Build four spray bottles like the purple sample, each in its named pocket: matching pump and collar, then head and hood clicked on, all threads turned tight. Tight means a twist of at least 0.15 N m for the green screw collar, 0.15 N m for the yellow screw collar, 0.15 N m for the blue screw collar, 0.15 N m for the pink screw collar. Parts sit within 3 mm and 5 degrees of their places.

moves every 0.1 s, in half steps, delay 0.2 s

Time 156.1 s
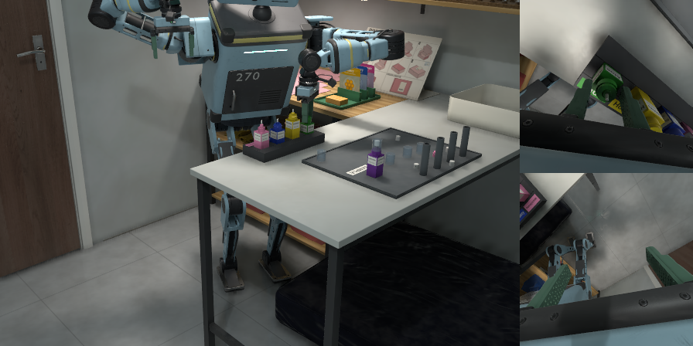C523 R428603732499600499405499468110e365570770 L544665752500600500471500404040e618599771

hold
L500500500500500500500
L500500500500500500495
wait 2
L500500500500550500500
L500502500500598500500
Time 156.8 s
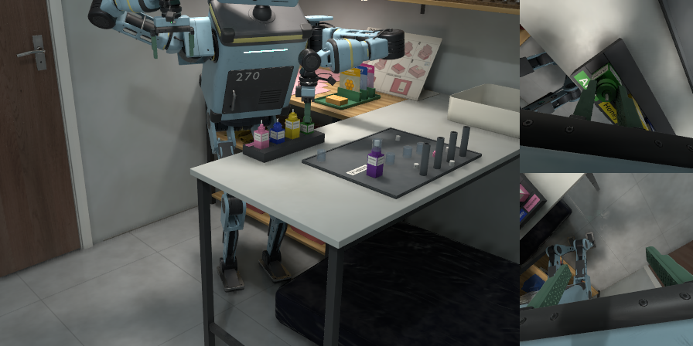C523 R428603732499600499405499468110e365570770 L544665752500600500491500400029e618599770

L500502500500616500500e500498500
L500502500500618500500
L500502500500618500500
L500502500500618500500e500498500
L500502500500618500500
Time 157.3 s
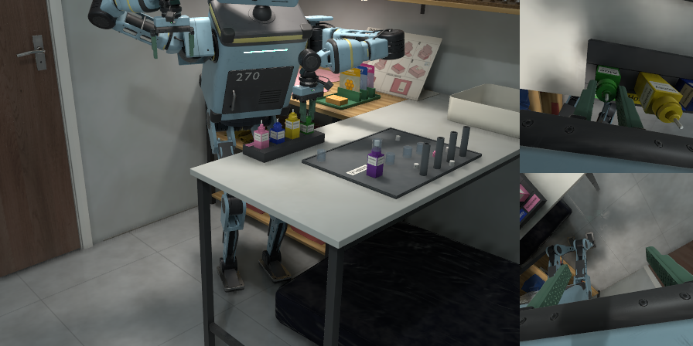C523 R428603732499600499405499468110e365570770 L544665752501600501415501447029e618599770

L500502500500618500500
L500502500500618500500e500498500
L500502500500618500500
L500502500500620500500e500496500
L500502500500618500500
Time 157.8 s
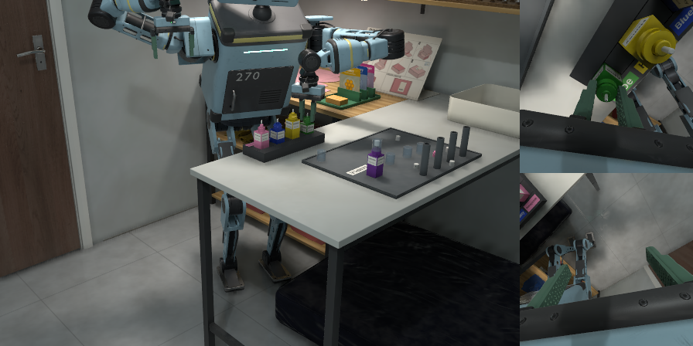C523 R428603732499600499405499468110e365570770 L544665752501600501415500553029e618599770

L500502500500618500500
L500502500500618500500e500498500
L500502500500618500500
L500502500500618500500
L500502500500618500500e500498500
